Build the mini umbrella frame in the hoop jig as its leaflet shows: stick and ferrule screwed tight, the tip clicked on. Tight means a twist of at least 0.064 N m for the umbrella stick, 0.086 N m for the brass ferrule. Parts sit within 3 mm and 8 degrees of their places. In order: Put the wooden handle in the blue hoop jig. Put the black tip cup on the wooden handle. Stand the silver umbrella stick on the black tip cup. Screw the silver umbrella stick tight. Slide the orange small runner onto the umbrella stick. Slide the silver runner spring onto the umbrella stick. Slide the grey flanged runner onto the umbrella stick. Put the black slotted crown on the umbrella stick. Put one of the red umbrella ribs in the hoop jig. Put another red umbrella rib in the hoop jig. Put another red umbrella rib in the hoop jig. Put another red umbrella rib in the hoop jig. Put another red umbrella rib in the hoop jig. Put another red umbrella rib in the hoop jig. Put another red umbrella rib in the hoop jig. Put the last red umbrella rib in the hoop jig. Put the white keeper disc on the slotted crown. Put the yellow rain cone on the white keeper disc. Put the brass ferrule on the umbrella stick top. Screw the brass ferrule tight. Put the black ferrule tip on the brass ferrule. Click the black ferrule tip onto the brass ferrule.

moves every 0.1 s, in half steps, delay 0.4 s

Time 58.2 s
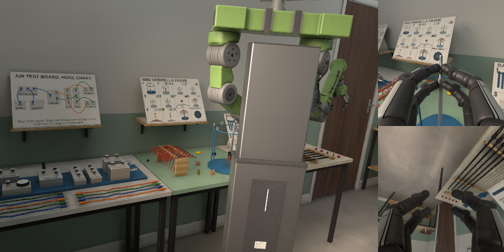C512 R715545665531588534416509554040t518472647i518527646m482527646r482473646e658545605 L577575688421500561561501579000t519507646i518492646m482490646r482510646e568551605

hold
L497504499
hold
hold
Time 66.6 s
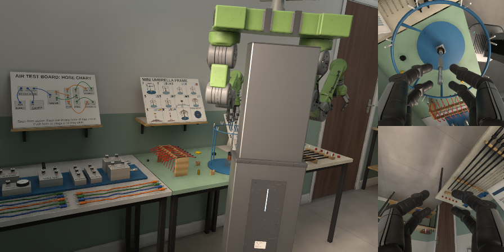C512 R715545665531588534416509554040t518472647i518527646m482527646r482473646e658544604 L571579688501600500507500400028t518522647i518478647m482478646r482522647e547539618

L496500498m500502501r500498501
Lt500504501i500495502m500500502r500500502
Lm500503501r500497501
hold
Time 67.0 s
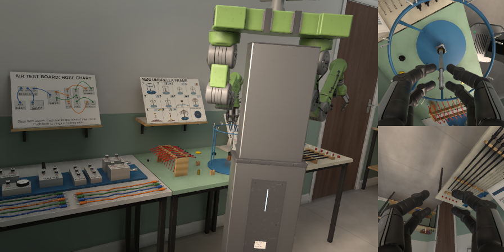C512 R715545665531588534416509554040t518472647i518527646m482527646r482473646e658544604 L571582689501600500507500400013t518515646i518486645m482484645r482515645e547541618

Lm500504500r500495500
Lm500505500r500495500
Lm500505500r500495500
Lm500505500r500496500
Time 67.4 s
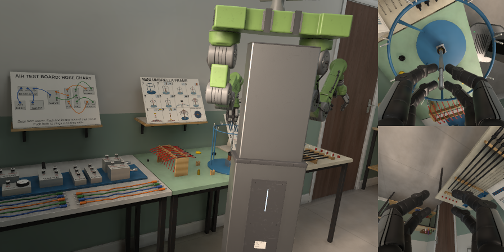C512 R715545665531588534416509554040t518472647i518527646m482527646r482473646e658544604 L570582688501600500507500400014t518516646i518485646m482487646r482512646e547541618

Lt500496499i500507498m500506497r500494497
Lt500489496i500516494m500515492r500484492
Lt500496500i500504500m500503499r500498499
Lt500502501i500497501m500501500r500499500
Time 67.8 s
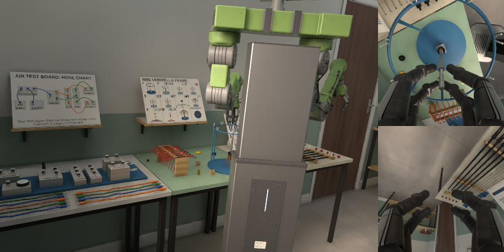C512 R715545665531588534416509554040t518472647i518527646m482527646r482473646e658544604 L570582689501600500507500400016t518517646i518484647m482492647r482507647e547541618

Lt500497499i500506498m500509496r500490496
Lt500490495i500517492m500519490r500481490
Lt500484493i500523489m500525486r500474485
Li500520490
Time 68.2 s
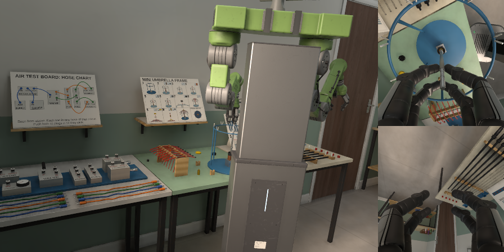C512 R715545665531588534416509554040t518472647i518527646m482527646r482473646e658544604 L570582689501600500507500400007t518513646i518489646m482493647r482506647e547541618

L499498498r500476486
L499498498500508500500
L499498505500548500500
L500498512500592500500
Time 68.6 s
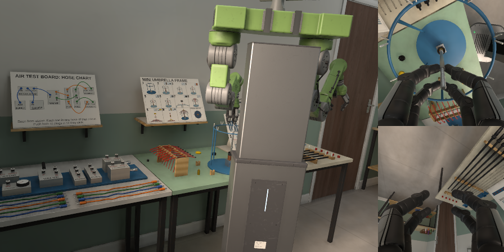C512 R715545665531588534416509554040t518472647i518527646m482527646r482473646e658544604 L570582689501600500507500400004t518512645i518492645m482494646r482505646e547541618

L504498514500614500500
L508498514502618499500
L512498512502618499500
L512498509502618499500
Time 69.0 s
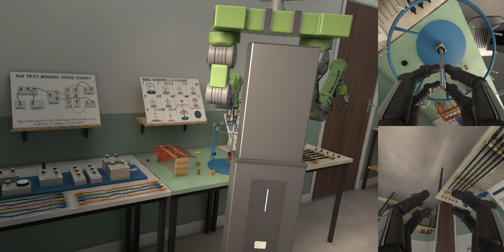C512 R715545665531588534416509554040t518472647i518527646m482527646r482473646e658544604 L571582690500600500484500401004t519511645i518491645m482494646r482505646e547540618

L514498504502620499500
Re501502502 L516498500502620499500e506472503
L517498497501618502500
L515498494501618502500
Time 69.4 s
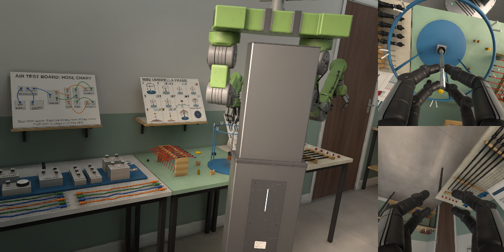C512 R715545665531588534416509554040t518472647i518527646m482527646r482473646e658544604 L573582693500600500415500448004t519511645i518491645m482494646r482505646e548536621

L515498489502618499500
L512498486502620499500
L508498482500620500500
L505498481500618500500
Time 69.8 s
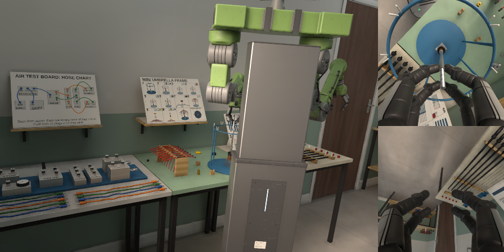C512 R715545665531588534416509554040t518472647i518527646m482527646r482473646e658544604 L577582693500600500405500531004t519511645i518491645m482494646r482505646e550531621

L502498480500618500500
L498498480500618500500e497504488
L495498480500620500500e495514487
L492500482500620500500e495516487
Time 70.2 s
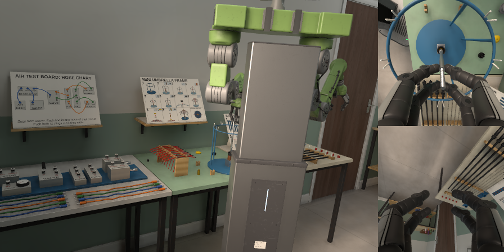C512 R715545665531588534416509554040t518472647i518527646m482527646r482473646e658545604 L579582690500600500463500593004t519511645i518491645m482494646r482505646e550528619

Re501498502 L488498484500618500500e493514488
L483500487500618500500e492514491
L481498491500618500500e492506491
L480498493500620500500
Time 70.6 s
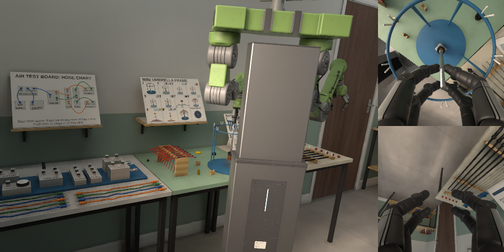C512 R715545665531589534416509554040t518472647i518527646m482527646r482473646e658545605 L579582687500600500547500588004t519511645i518491645m482494646r482505646e550528616

L479500496502620499500
L481500499502612499500
L488498500500570500500
L495498499501528502500
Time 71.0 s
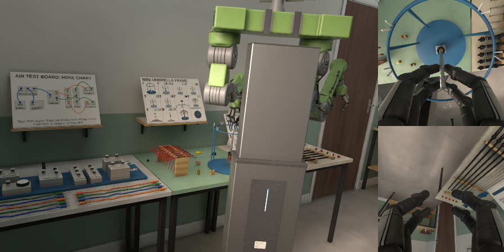C512 R715545665531589534416509554040t518472647i518527646m482527646r482473646e658545605 L576582685500600500597500522004t519511645i518491645m482494646r482505646e548530613

hold
L499498498500500500500
hold
hold
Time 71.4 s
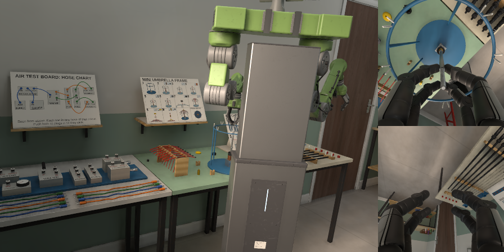C512 R715545665531588534416509554040t518472647i518527646m482527646r482473646e658545605 L573582685501600500591499460004t519511645i518491645m482494646r482505646e546527612

Lt500489495i500515493m500518490r500481490
Lt500496498i500505498m500507497r500493497
Lt500501500i500499500m500499500r500501500
Lt500501500i500499500m500499500r500501500
Lt500502500i500499500m500498500r500502500
Lt500502500i500498500m500498500r500502500
Lt500505500i500495500m500494500r500506500
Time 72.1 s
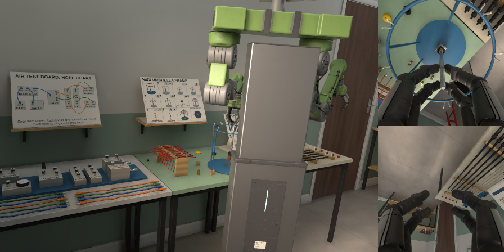C512 R715545665531588534416509554040t518472647i518527646m482527646r482473646e658545605 L573582685500600500591500459006t519512645i518490645m482493646r482506647e547527612

Lt500505501i500494501m500491500r500510500
Lt500503501i500496501
Lt500500501
L498498497500492500500i500499500e501510502
L504498495500452500500i500499500
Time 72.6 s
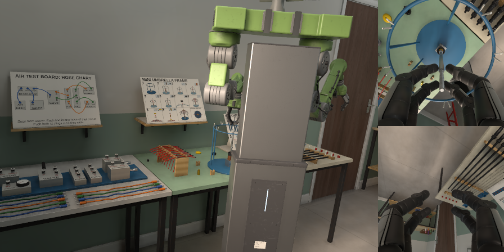C512 R715545665531588534416509554040t518472647i518527646m482527646r482473646e658545605 L573582685500600500591500459014t519517646i518486645m482489646r482510647e547527612

L513500495500410500500
L517498497500388500500
L514500501500384500500
L515500505500382500500
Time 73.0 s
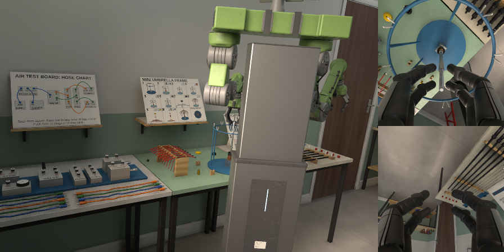C512 R715545665532588534416509554040t518472647i518527646m482527646r482473646e658545605 L573582685500600500592500461018t519518647i518484646m482483647r482517647e547528612

L514498508499384498500
L511498510499384498500
L505500513500384500500
L504500514500384500500
